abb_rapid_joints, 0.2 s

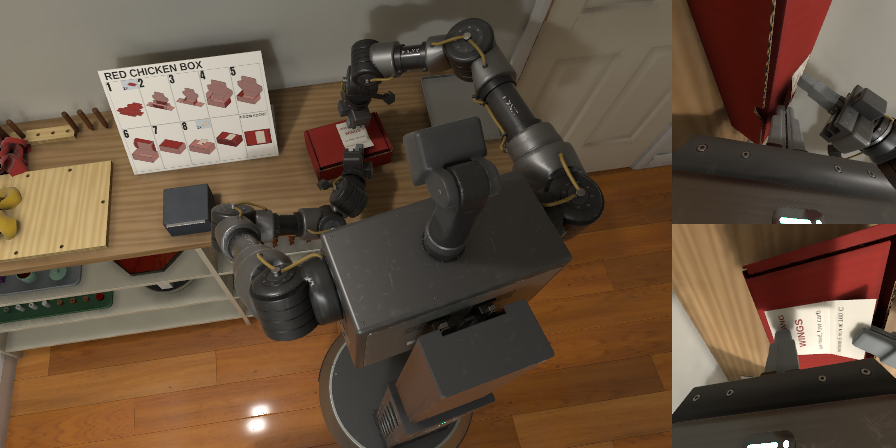R joints 95 4 -116 73 -59 4 73, 625 -54 85, 19 7 -98, -98 4 -18, 0. L joints 53 15 -109 108 55 -58 -43, 532 -46 86, 83 -45 -34, 37 -1 93, 0. Torso joints 799. Base. Camera -205 249 1226, 43 -13 -90, -33 -94 -3
T_ROB_R: MoveAbsJ [95.4,4.0,-115.9,73.2,-59.4,3.6,73.3], vmax, fine, tool0;
T_ROB_R: g_MoveTo 0.0;
T_ROB_L: MoveAbsJ [52.9,14.9,-108.9,107.8,55.2,-58.4,-43.0], vmax, fine, tool0;
T_ROB_L: g_MoveTo 0.2;
Set_torso [798.8];
Set_base [0.0,0.0,0.0];

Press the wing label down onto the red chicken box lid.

T_ROB_R: MoveAbsJ [94.6,4.0,-116.1,72.5,-58.8,3.2,72.7], vmax, fine, tool0;
T_ROB_R: g_MoveTo 0.9;
T_ROB_L: MoveAbsJ [52.9,15.1,-108.7,107.5,54.3,-58.2,-42.2], vmax, fine, tool0;
T_ROB_L: g_MoveTo 14.2;
